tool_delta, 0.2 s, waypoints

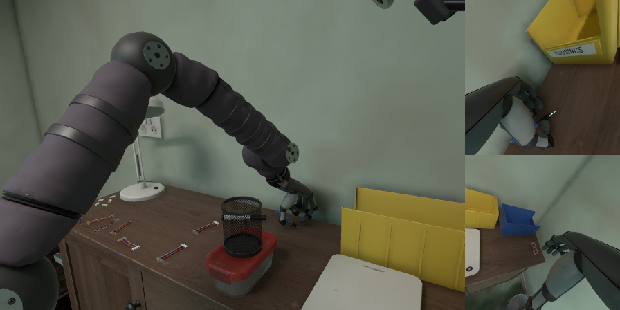R 258 110 178, 0 100 0, 98 0 18, 114, tips 15 -24 137, 21 109 141, 4 109 141, -13 110 136, -28 111 118. L 164 391 732, -3 100 6, -93 0 -38, 11, tips 15 -23 122, 16 -62 123, 7 -35 80, -9 -32 70, -22 -32 63. Camera 1198, -1 24 97, 100 4 0

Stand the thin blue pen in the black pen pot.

R500500500500500500500 L501500507500500500501t500500500i500500500m500500501r500500501l500500501
